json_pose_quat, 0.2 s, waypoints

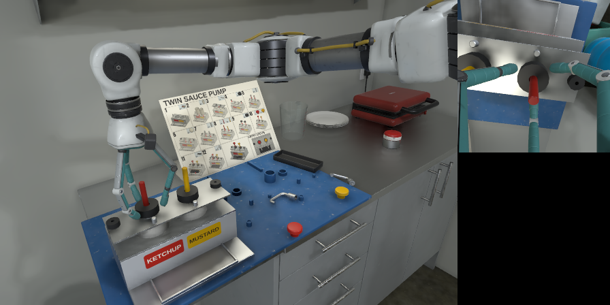R 570 -321 162, 0 0 -100, 98 19 0, 57, tips 0 -35 199, 31 17 199, -30 17 199. Base. Camera 381 203 525, 1 -90 -43, -100 2 -6
{"arm": {"position": [0.570, -0.321, 0.162], "rotation": [0.000, 0.638, 0.770, -0.001], "gripper": 0.057, "thumb": [0.000, -0.035, 0.199], "index": [0.031, 0.017, 0.199], "middle": [-0.030, 0.017, 0.199]}, "base": [0.000, 0.000, 0.000]}

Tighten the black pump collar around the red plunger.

{"arm": {"position": [0.570, -0.322, 0.162], "rotation": [0.000, 0.639, 0.770, -0.002], "gripper": 0.055, "thumb": [0.000, -0.033, 0.199], "index": [0.029, 0.017, 0.199], "middle": [-0.028, 0.016, 0.199]}}
